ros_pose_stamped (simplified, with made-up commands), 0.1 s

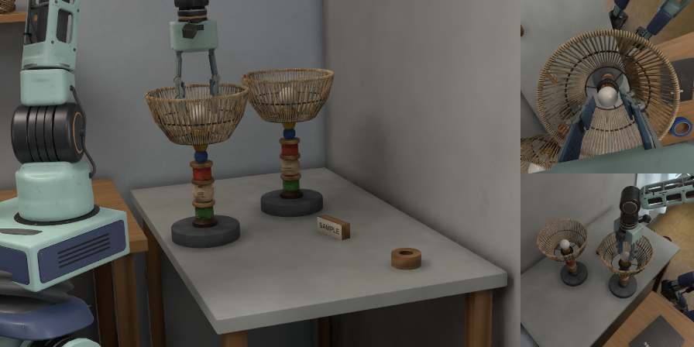R 490 42 1047, 0 -1 -100, -75 66 0, 55. Base. Camera -962 -1171 1350, 79 57 -24, 58 -81 -4
pose: {position: {x: 0.4900, y: 0.0418, z: 1.0466}, orientation: {x: 0.414, y: -0.910, z: 0.004, w: 0.004}}
gripper: {position: 0.0551}
base: {forward: 0.0000, left: 0.0000, turn_left: 0.000}

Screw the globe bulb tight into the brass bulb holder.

pose: {position: {x: 0.4846, y: 0.0415, z: 1.0676}, orientation: {x: 0.414, y: -0.910, z: 0.004, w: 0.004}}
base: {forward: -0.0002, left: -0.0001, turn_left: 0.000}
